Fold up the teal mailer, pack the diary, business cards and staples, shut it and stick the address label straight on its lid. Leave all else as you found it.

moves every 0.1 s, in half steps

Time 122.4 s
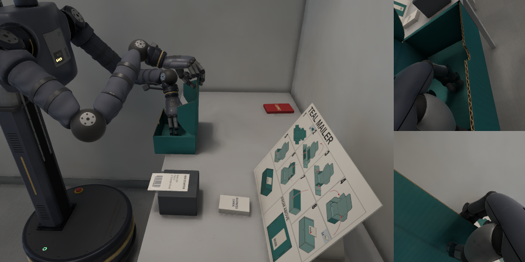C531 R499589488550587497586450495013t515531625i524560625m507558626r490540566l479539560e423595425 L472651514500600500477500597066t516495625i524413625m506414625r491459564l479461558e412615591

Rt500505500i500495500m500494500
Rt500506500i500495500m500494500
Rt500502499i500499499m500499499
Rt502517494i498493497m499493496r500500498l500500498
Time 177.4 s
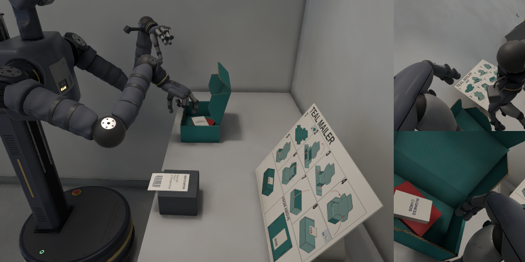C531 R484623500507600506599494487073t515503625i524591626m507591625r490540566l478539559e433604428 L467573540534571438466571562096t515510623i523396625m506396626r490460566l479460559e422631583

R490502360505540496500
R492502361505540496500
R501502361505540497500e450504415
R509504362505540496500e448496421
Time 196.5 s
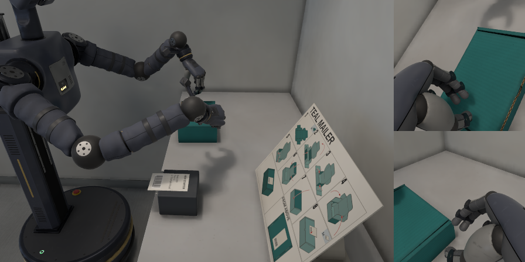C531 R508621478478576561591494541032t515523625i524571626m507570625r490540566l479539560e423610410 L495618540489599503419490557017t515470624i524437625m506438625r490460566l479461560e432611595

R372454484505474460500m500499500 L565480560509564500500t500493498i499503499m500503499r500500499l500500499
R364460486506472457500t501508499i500495499m500496499r500500499l500500499 L537488535504538500500t500499500i500499500m500499500r499500500l501500500
R365460488505470455500t500503499i500498499m500498499r499500500l500501500 L512496512t500495499i500503499m500503499r500500499l500500499
R365460488505470455500t500501500i500501500m499500500l500500501 Lt501491497i500505498m500505498r500500497l500500498
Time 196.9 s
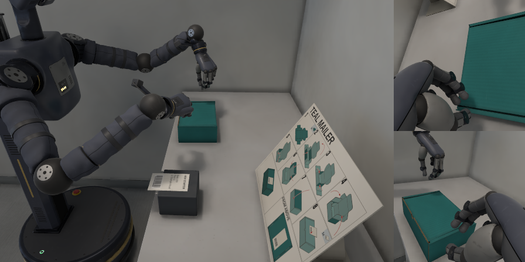C531 R477610473492580560573464558022t516528624i524565625m507566625r490540566l479539559e403616394 L506615550491599511446486583012t515466624i523439625m506440625r490460566l479461559e437602594

R365462488505470455500i500502500r500500501l500500501 Lt502486495i499508498m500507497l501500497
R366462485503470456500m500501501 Lt501489496r500500497l501499497
R368462484504472458500t500499500 Lr500500497
R370466481506476457500 L498500501t499511504i501495502m500494503r500500502l500500502
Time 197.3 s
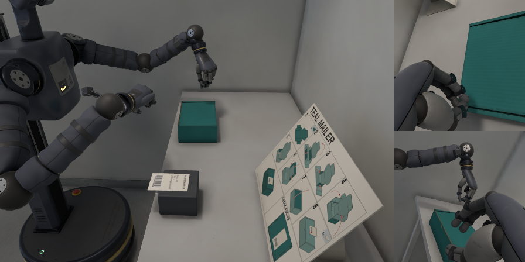C531 R449601470506579562544442569025t515527624i524567625m506567625r490540566l479539560e382617383 L506615550492599511445486583000t516455620i523445623m506446622r490460562l479460556e437603594

R381472471505482460500e386514485 Lr500501503l500501503
R428492448505502473500e393552519
R477516425507526488500e401578548 Lr500500502l500500502
R508532407511542499500
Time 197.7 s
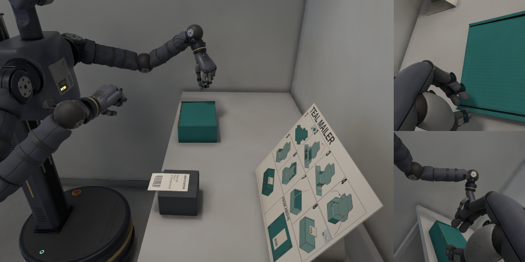C531 R433599460524573564532432566026t515526624i524567625m506567626r490540566l479539560e358626385 L505615550492599511445486582011t515466624i524440625m506440625r490461565l479461559e436603594

R527542396512552505500
R538546390511558508500
R543548388511560508500
R543548388511560508500
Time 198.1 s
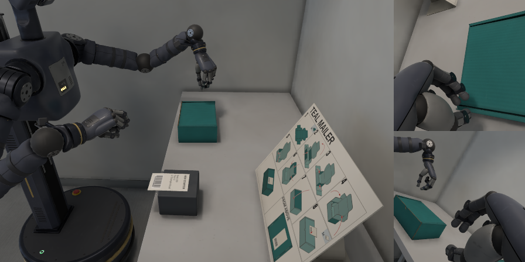C531 R441608437545570555557430542026t515526624i524567625m506567626r490540566l479539560e341634395 L505615550492599511445486582011t515466624i524440625m506440625r490460566l479461560e437603594

R545550387512562510500
R543550388512562510500
R543550388511562508500
R536540409508552507500
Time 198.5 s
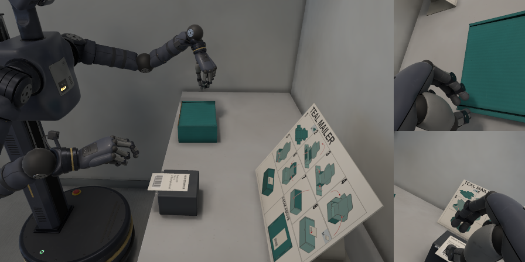C531 R449616416560569540572432511026t515526624i524567625m506567626r490540566l479539560e335637401 L505615550492599511445486582011t515466624i524440625m506440625r490460566l479461560e437603594

R518522451504528505500
hold
hold
hold
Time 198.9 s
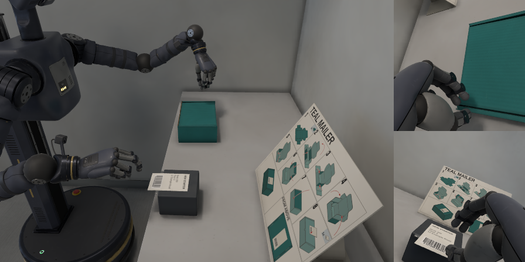C531 R453620407564570531574433496026t515526624i524567625m506567626r490540566l479539560e335638402 L505615550492599511445486582011t515466624i524440625m506440625r490460566l479461560e437603594

hold
R500502500
R500502500
hold
R502502499
hold
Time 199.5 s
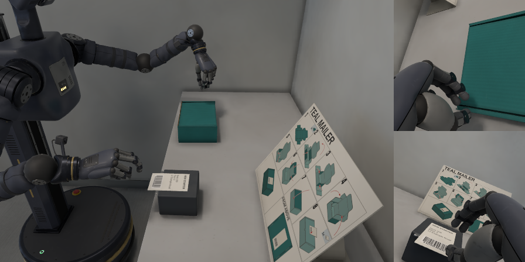C531 R453621406564570531574433496026t515526624i524567625m506567626r490540566l479539560e335638403 L505615550492599511445486582011t515466624i524440625m506440625r490460566l479461560e437603594

R500500500
R498502501501500497500t500502500i500498500m500498500
R497528504498500483500t500504499i500499500m500497499r500500499l500500499
R496558506498502468500t500502500i500499500m500499500
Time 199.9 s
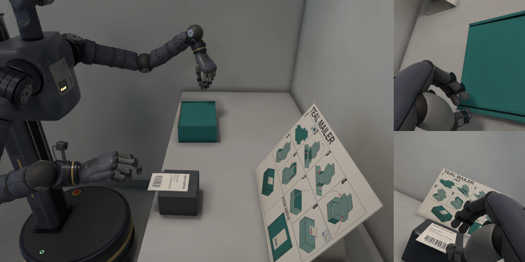C531 R453623407568567531571430497023t515528624i524566625m506566625r490540566l479539560e333640406 L505615550492599511445486582011t515466624i524440625m506440625r490460566l479461560e437603594

R503570510498504463500t500504499i500499500m500498499e504566623
R521560516499502470500t500499500i500501500m500499500
R538542519498500481500t500505499i500497500m500497499r500501499
R544522517498500492500t500498501i500500501m500501501r500500501l501500501
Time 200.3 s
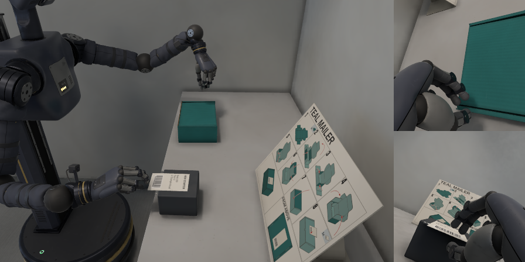C531 R458635410581550529554416496020t515530624i524566625m506564625r490540565l478539559e338652427 L505615550492599511445486582011t515466624i524440625m506440625r490460566l479461560e437603594

R540508514r500500501
R537502511i500501500
R529500510m500501500
R514500506
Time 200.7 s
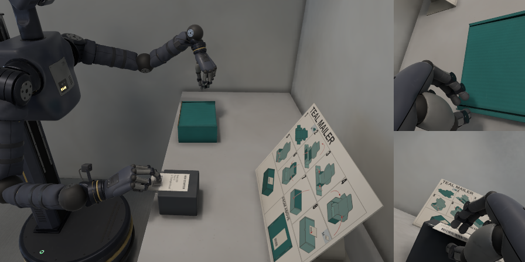C531 R466636413582550529553415496022t515528624i524565625m506565626r490540566l479539560e345653427 L505615550492599511445486582011t515466624i524440625m506440625r490460566l479461560e437603594

hold
hold
hold
hold
Rt500503500i500497500m500497500
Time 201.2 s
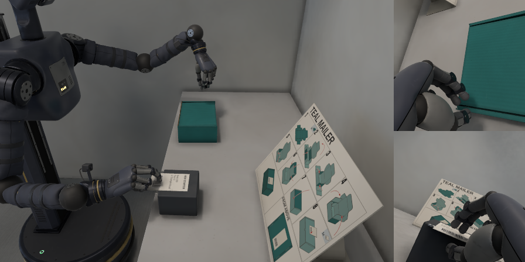C531 R466636413582550529553415496022t515528625i524565625m506565625r490540566l479539560e345653427 L505615550492599511445486582011t515466624i524440625m506440625r490460566l479461560e437603594

Rt500506500i500495500m500495500
Ri500495500m500495500
Rt500505500i500495500m500494500
Rt500505500i500495500m500494500
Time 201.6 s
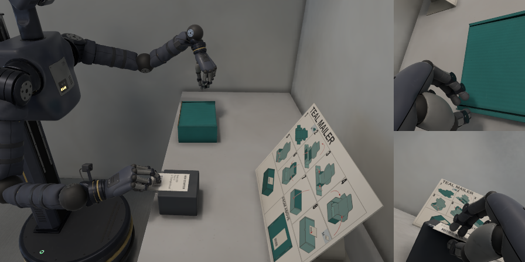C531 R466636413582550529553415496010t515535625i524559626m506559626r490540566l479539560e345653427 L505615550492599511445486582011t515466624i524440625m506440625r490460566l479461560e437603594

Rt500505500i500495500m500494500
Rt500505500i500494500m500500499
Rt500505500i500494500
R503502501t500506500
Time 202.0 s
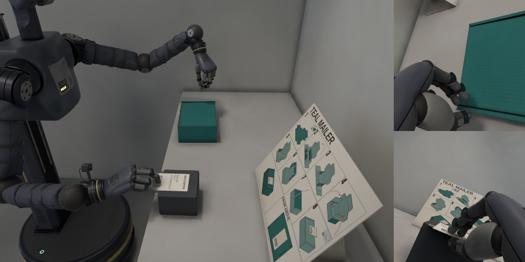C531 R466636413582550529553415496004t515538625i524554626m507559626r490540566l479539560e345653427 L505615550492599511445486582011t515466624i524440625m506440625r490460566l479461560e437603594

Rt500505498i499498499m500494499r500500499l500500499
Rt501509496i498496497m499492498r500500497l500500498
Rt501512495i498493496m499491497l500500497
Rt501509496r500500497
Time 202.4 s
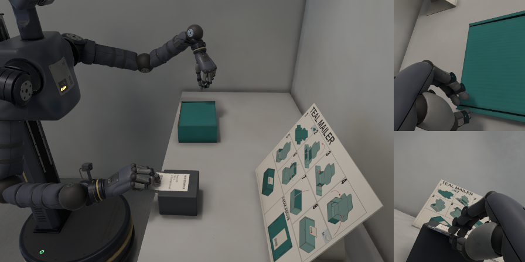C531 R466635413582549529553415496000t515542624i524554625m506557626r490540564l479539558e345653427 L505615550492599511445486582011t515466624i524440625m506440625r490460566l479461560e437603594

Rr500500497l501500497
Rr500500497
Rr500500497l501501498
Rr500500497l500500498
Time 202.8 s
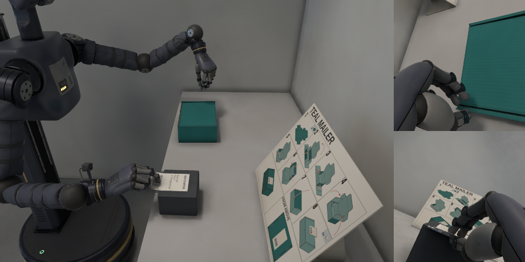C531 R466635413582549529552415496000t515541623i524553625m506557625r490540561l479539555e345654427 L505615550492599511445486582011t515466624i524440625m506440625r490460566l479461560e436603594

R500504500
R500490500r500501497l500500498 L503500501500502500500
R500470500500500500500 L505500502
R500444500498500496500
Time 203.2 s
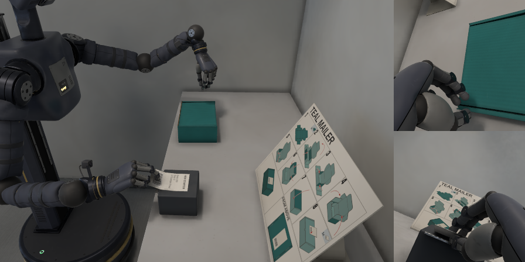C531 R467633413582550529553415496000t515542623i524553625m506554625r491541557l479540553e345653425 L506615551492599511446486583011t515466624i524440625m506440625r490460566l479461560e437602594

R497422499498500492500t501506499i499495499m500497499r499501499l500501499
R496410497499500489500t500504499i499497499m500498499
R498404496501498488500r499502499l500501499 L501500502
R502390490501492493500l500501499
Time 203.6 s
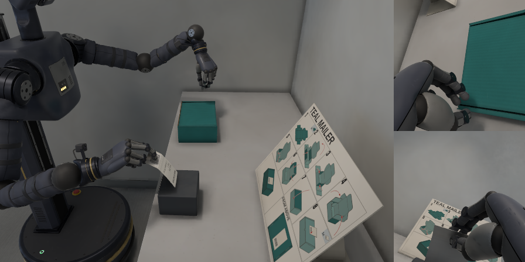C531 R466611412585543530546411497000t515542624i524553625m506554625r490542556l478541551e348651418 L506615551492599511446486583011t515466624i524440625m506440625r490460566l479461560e437602594

R506376484500486500500
R508370476501482506500
R507368474500482509500
R507366472501482511500
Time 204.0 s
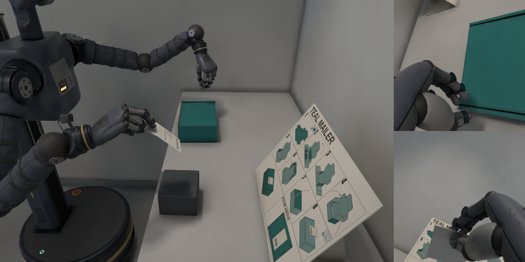C531 R468583407578548541550414504000t515542624i524553625m506554625r490543556l478541551e359637395 L506615551492599511446486583011t515466624i524440625m506440625r490460566l479461560e437602594

R508366476501480511500
R512370492502482508500
R516378514501484506500
R522420558501492502500t500505498m500497498
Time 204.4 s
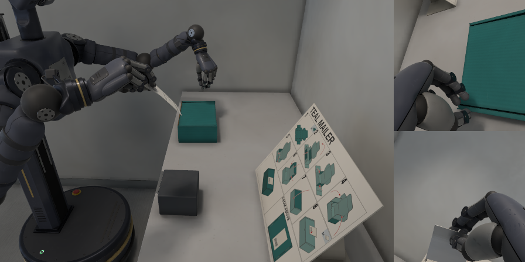C531 R471556408569552550555417510000t515542624i524553625m506554625r490543556l478541551e372613378 L506615551492599511446486583011t515466624i524440625m506440625r490460566l479461560e437602594

R528470602501504497500t501506498i499496498m500496498
R530504630501508493500t501507497i499495498
R526516636500508491500e546502511
R527518638500508491500e590544543
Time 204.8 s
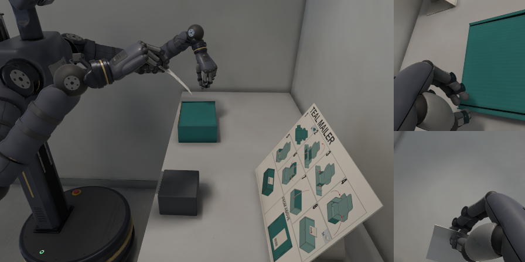C531 R477556435573550546553415508000t515542623i524552625m506554624r490543556l478541551e377605376 L506615551492599511446486583011t515466624i524440625m506440625r490460566l479461560e437602594

R529516637500510491500e619568575
R529514637500510491500t500506498
R526512636500510491500t500505499i499497499
R525512634500510491500t500504499m500497499
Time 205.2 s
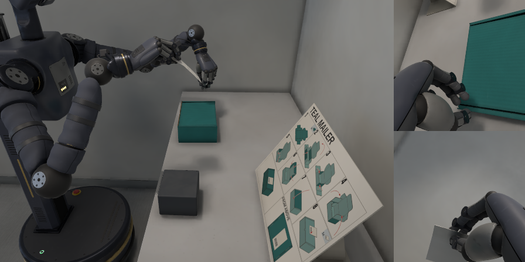C531 R483559465579545541548412504000t515541623i524553625m506554624r490543556l478541551e403619396 L506615551492599511446486583011t515466624i524440625m506440625r490460566l479461560e437602594

R527514634500510491500
R529514633501510493500
R528514631499510494500
R528514631498510492500e541510616
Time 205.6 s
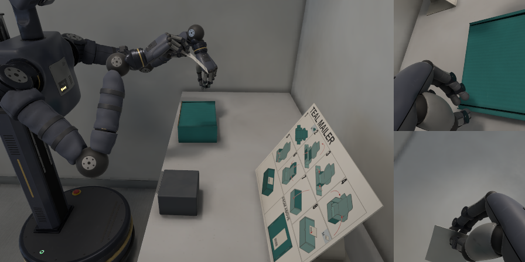C531 R489562490584542536544410501000t515541623i523553625m507554625r490543556l478541551e419627426 L506615551492599511446486583011t515466624i524440625m506440625r490460566l479461560e437602594

R526514632500508491500e540482583
R526524625501508493500e539468557
R524540613499508494500t500506498m499497498e522486563
R515568582499504494500t501507498i499496499m499496498e489524550
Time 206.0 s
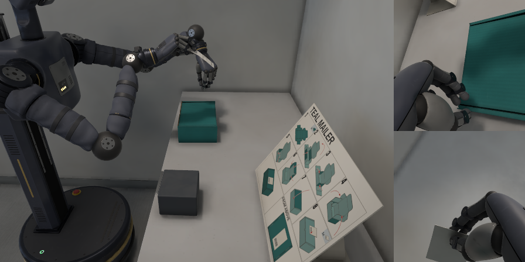C531 R495569520588537530539408498000t515541623i524553625m506554624r490543556l478541551e426624442 L506615551492599511446486583011t515466624i524440625m506440625r490460566l479461560e437602594

R506596544t500504499i499497499m499497498e461552521
R500610513e448560494
R496612500500498500500e443556483
R495612498500496500500m500498499e441552480
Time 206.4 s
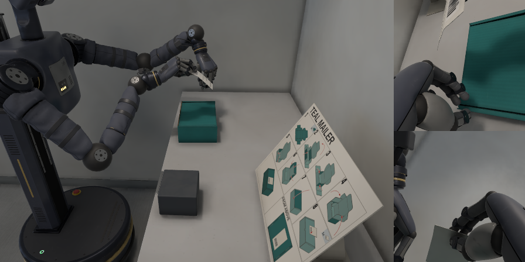C531 R495590523588536530538407498000t515541624i523553625m506553624r490543556l478541551e416635444 L506615551492599511446486583011t515466624i524440625m506440625r490460566l479461560e437602594

R495612498e443546483
R499602498500498500500e452536488
R502588499e462526494
R502556499
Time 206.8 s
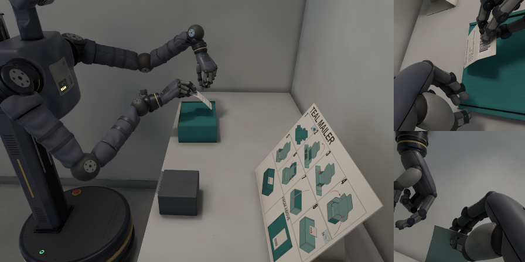C531 R495614523588536532538407499000t515541624i523553625m506554624r490543556l478541551e405643441 L506615551492599511446486583011t515466624i524440625m506440625r490460566l479461560e437602594

R499520498
hold
hold
hold
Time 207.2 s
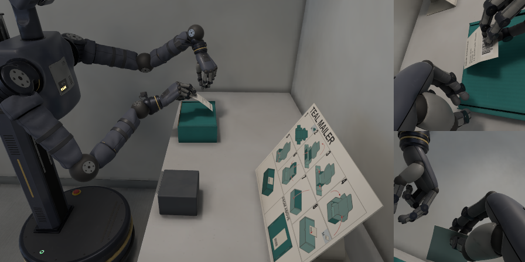C531 R495615523588536532538407499000t515541624i523553625m506554624r490543556l478541551e404644441 L506615551492599511446486583011t515466624i524440625m506440625r490460566l479461560e437602594

hold
R500498500
R500496500
hold
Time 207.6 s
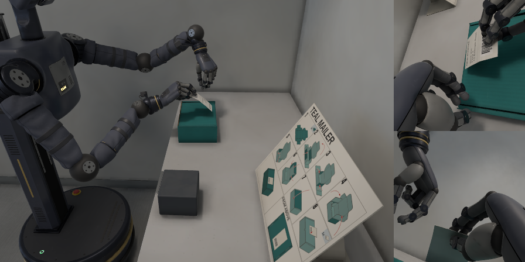C531 R495614523588536532538407499000t515541624i523553625m506554624r490543556l478541551e404644441 L506615551492599511446486583011t515466624i524440625m506440625r490460566l479461560e437602594

hold
hold
R496516502 L504506476
R493534504 L507512454
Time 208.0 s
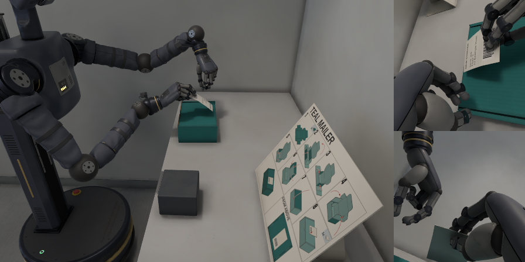C531 R494615523588536532538407499000t515541624i523553625m506554624r490543556l478541551e404645441 L506615549492599511446486583011t515466624i524440625m506440625r490460566l479461560e437602593

R487540502 L509514446
R484536499 L509514446
R482532500 L509514446
R483530502 L508514452
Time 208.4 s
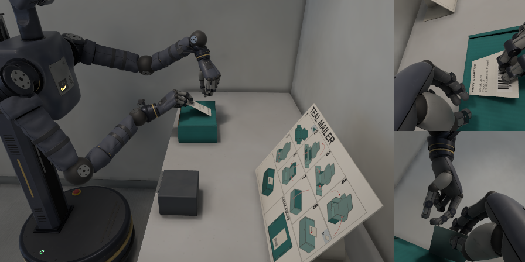C531 R491624523588535532538407499000t515541624i523553625m506554624r490543556l478541551e399647441 L509619536492599511446486583011t515466624i524440625m506440625r490460566l479461560e440603585

R485530501 L506510471
R487526502e491504491
R492516502e498500492
Re499500498
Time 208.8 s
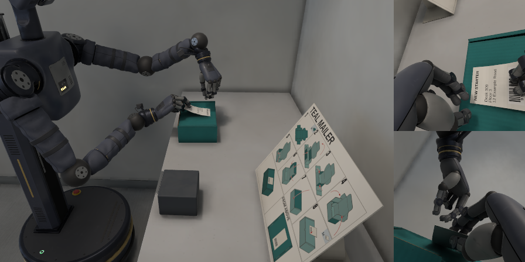C531 R489629523588535532538407499000t515541624i523553625m506554624r490543556l478541551e396649440 L509620534492599511446486583011t515466624i524440625m506440625r490460566l479461560e440603583

hold
hold
R500500500
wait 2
R500502500
hold
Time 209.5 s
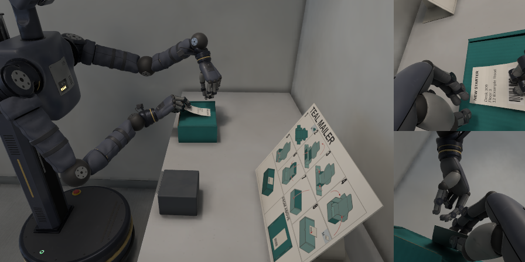C531 R489629523588536532538407499000t515541624i523553625m506554624r490543556l478541551e396649440 L509620534492599511446486583011t515466624i524440625m506440625r490460566l479461560e440603583

hold
hold
L505518482
L508538467
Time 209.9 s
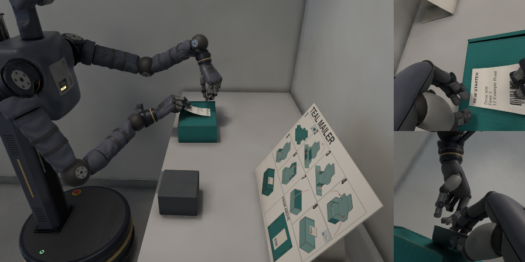C531 R489629524588536532538407499000t515541624i523553625m506554624r490543556l478541551e396649440 L510621532492599511446486583011t515466624i524440625m506440625r490460566l479461560e440603582

L508548463
L507544470
L505538482
L502530495
